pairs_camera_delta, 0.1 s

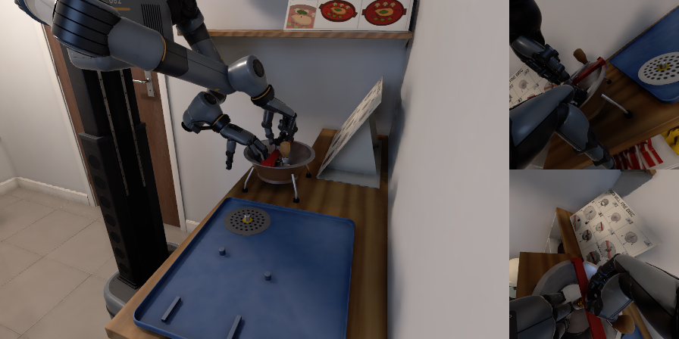R 68 -92 878, -2 89 46, 92 -17 36, 19, tips 12 26 123, 25 59 124, 6 66 124, -13 42 57. L -25 -13 929, 17 90 40, -95 4 32, 96, tips 17 13 122, 29 -107 123, 6 -106 124, -18 -107 121. Base. Camera 467, -1 -89 -45

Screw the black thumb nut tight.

R: position x=+1 y=+2 z=-3 rotation rx=-0.5 ry=+11.2 rz=+5.3 grip=-19 thumb thumb_x=+9 thumb_y=+32 thumb_z=-12 index index_x=-1 index_y=-14 index_z=-6 middle middle_x=+0 middle_y=-18 middle_z=-8 ring ring_x=+0 ring_y=+0 ring_z=+0 | L: position x=-1 y=+7 z=+3 rotation rx=+0.7 ry=-0.6 rz=+1.8 thumb thumb_x=+0 thumb_y=+0 thumb_z=+0 index index_x=+0 index_y=+1 index_z=+0 middle middle_x=+0 middle_y=+6 middle_z=+2
